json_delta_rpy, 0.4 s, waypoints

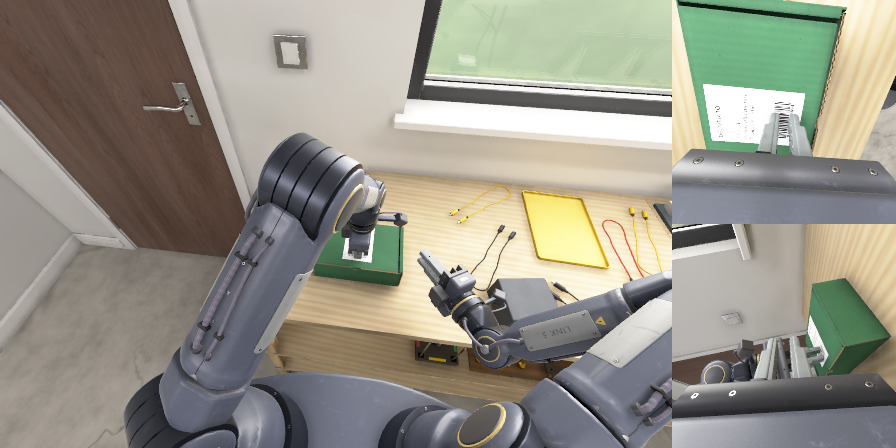R 437 -156 160, 86 50 -12, -14 1 -99, 14. L 490 -5 83, 2 1 -100, -100 4 -1, 12. Base. Head 6 52. Camera 47 6 767, 61 7 -79, 11 -99 0

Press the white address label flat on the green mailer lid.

{"right": {"position": {"x": 0.2, "y": 0.1, "z": -0.2}, "rotation": {"roll": 0.0, "pitch": -0.3, "yaw": 0.0}}, "left": {"position": {"x": -0.5, "y": 0.0, "z": 11.7}, "rotation": {"roll": 0.0, "pitch": 0.1, "yaw": 0.0}}, "base": {"forward": 0.1, "left": 0.0, "turn_left": 0.0}, "head": {"pan": -0.1, "tilt": 0.0}}
